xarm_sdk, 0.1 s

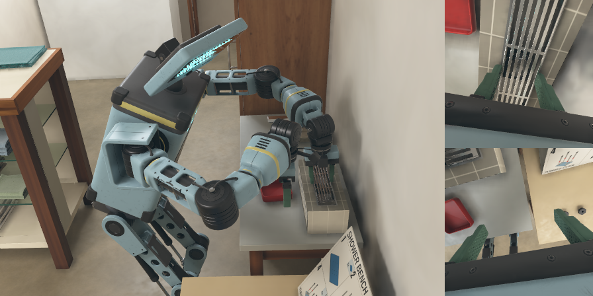R 480 -191 201, 0 0 -100, 14 -99 0, 110. L 593 -2 115, 6 0 -100, 99 14 6, 56. Base. Camera 545 -1333 1087, -18 83 -53, 98 17 -7
right.set_servo_cartesian([479.8, -190.9, 200.6, 179.9, 0.0, 7.9])
right.set_gripper_position(848)
left.set_servo_cartesian([592.6, -2.3, 115.0, 176.4, 0.3, 98.3])
left.set_gripper_position(429)
base.move(0.0, 0.0, 0.0)

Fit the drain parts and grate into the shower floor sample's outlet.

right.set_servo_cartesian([479.7, -190.6, 201.0, 179.9, 0.0, 7.9])
left.set_servo_cartesian([594.2, -2.2, 112.0, 179.4, -0.2, 98.3])
left.set_gripper_position(352)
base.move(-0.1, 0.1, 0.0)
